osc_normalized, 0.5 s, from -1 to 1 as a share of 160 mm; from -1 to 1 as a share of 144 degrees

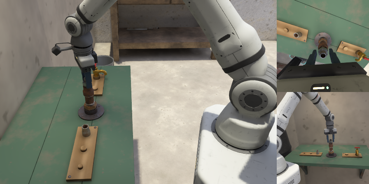R 606 -97 151, 0 0 -100, 67 -75 0, 43. Base. Camera 211 578 647, 22 -78 -58, -96 -28 1

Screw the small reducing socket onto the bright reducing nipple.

[0.000, -0.001, 0.110, 0.000, 0.001, 0.023, 0.13, 0.000, 0.000, 0.000]
